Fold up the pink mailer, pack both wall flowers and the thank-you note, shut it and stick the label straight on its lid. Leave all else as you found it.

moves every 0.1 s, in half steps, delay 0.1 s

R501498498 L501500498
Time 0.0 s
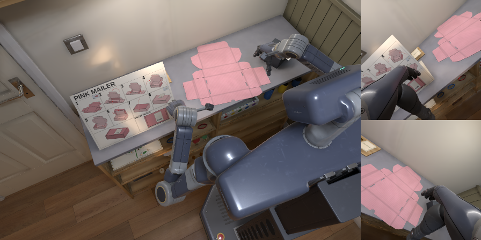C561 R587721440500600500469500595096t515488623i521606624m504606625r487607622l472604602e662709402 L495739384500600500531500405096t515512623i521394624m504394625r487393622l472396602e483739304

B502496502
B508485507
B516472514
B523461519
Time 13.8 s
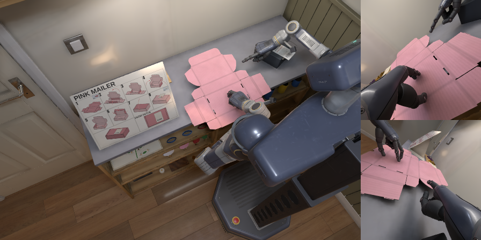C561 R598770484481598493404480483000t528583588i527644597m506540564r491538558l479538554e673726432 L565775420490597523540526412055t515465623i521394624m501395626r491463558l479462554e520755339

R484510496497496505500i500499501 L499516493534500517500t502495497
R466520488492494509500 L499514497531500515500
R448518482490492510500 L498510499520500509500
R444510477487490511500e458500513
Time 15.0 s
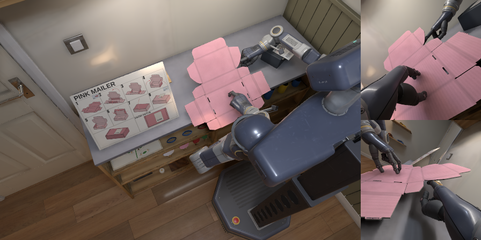C561 R581773476469591472411462475000t528583588i526642598m506540564r491538558l479538554e657727436 L565776420485593534539537416051t516461625i521394624m501396625r491463558l479462554e517753339

R500498491493496501500i504505495 L493514508465500485500
R502496488491496500500i505503497 L494514506465500485500t498507499
R509492475492496498500i507502498 L494516503463502484500t496510499
R518488464496496495500i507500500 L496516500464502482500t496510499
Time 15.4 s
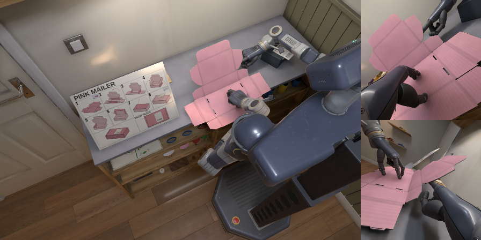C561 R581773474470589465411461476000t528583588i526645595m506540564r491538558l479538554e656726437 L564775422493599514542515410056t516467625i521394624m501397625r491463558l479462554e526757339

R522488457505500496500i507500499 L497516498475500488500t496508499
R523492455514504499500i505504494 Lt496501498
R523500455518506501500i502504494e561530452 Lt499493497
R520504456520506502500i498504494
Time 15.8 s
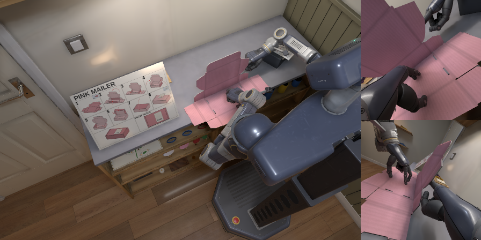C561 R585771467473590467410464476000t528583588i530645595m506540564r491538558l479538554e666732430 L564775422500600500542500409060t513471623i521394624m501397625r491463558l479462554e527757344

R517508457520504505500i496503496 Lt503494498
R517510457520504505500i495499501
R517512457518504505500i497494507
R515516460514504503500i501491511
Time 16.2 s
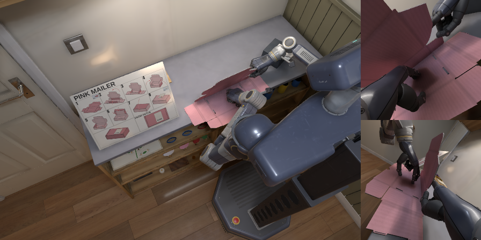C561 R590772458469593482410465475000t528583588i525650588m506540564r491538558l479538554e677739417 L564775422500600501542501409053t514463620i521394624m501396624r491463558l479462554e527757344

R509512475509502500500i506488513
R502504497i510490511
R494488531503496495500i511492509e499474543
R487472564504494489500i511494507e489450581 L497514496491502495500
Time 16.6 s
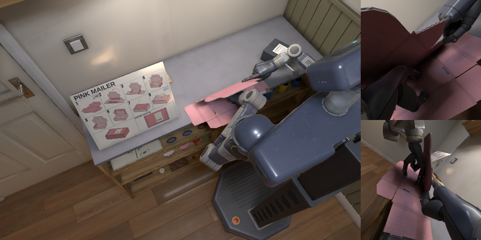C561 R592774452466594491410465475000t528583588i523645594m506540564r491538558l479538554e679744409 L564775422500600501542501409053t515463619i521394624m501395625r491463558l479462554e527757344

R489476585504496489500i508494506e474444586 L495500497495508497500
R493492590503498490500i501499502e466452573 L490484497498516499500
R509498578506504485500i494503497e476456555 L484480500498526499500
R525496562508508477500i489507493e491456541 L479486500498532499500
